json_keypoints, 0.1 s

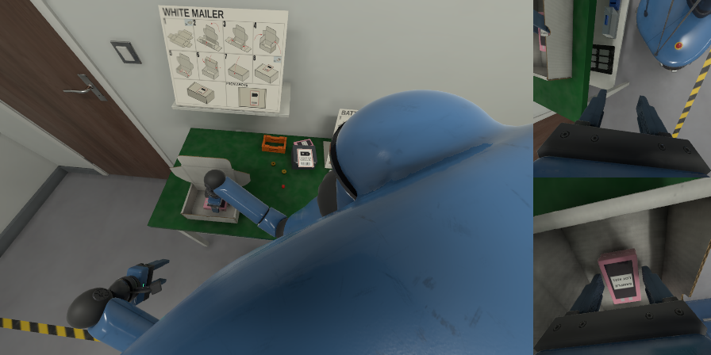R 472 -70 32, 13 13 -98, -72 70 0, 67. L 340 219 97, 19 -35 -92, -66 65 -38, 54. Base. Camera 82 -43 800, 39 -32 -86, -63 -77 0
{"right": {"points": [456.0, -85.8, 149.8, 502.8, -100.3, 31.9, 440.3, -39.2, 31.9]}, "left": {"points": [317.0, 260.7, 207.4, 315.3, 243.1, 83.1, 363.8, 195.2, 111.1]}, "base": [0.0, 0.0, 0.000]}

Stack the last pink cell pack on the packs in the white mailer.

{"right": {"points": [454.1, -83.5, 193.1, 501.1, -97.9, 75.3, 438.6, -36.9, 75.3]}, "left": {"points": [316.9, 260.7, 207.5, 315.2, 243.1, 83.2, 363.7, 195.2, 111.2]}, "base": [0.0, 0.2, 0.000]}
